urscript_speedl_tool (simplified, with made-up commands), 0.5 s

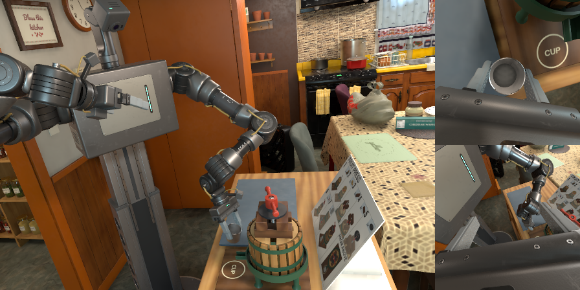R -264 148 760, 38 46 80, 91 -7 -40, 110. L -33 692 909, 27 93 -25, -63 -3 -78, 57. Base. Camera 1546, -5 35 93, 99 14 0

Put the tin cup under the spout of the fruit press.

right: speedl(in_tool([0.000, 0.000, 0.000, 0.00, 0.00, 0.00]), a=5)
right: rq_move(0)
left: speedl(in_tool([0.035, 0.212, 0.010, -0.19, 0.30, 0.49]), a=5)
left: rq_move(137)
set_base([0.000, 0.000, 0.000])
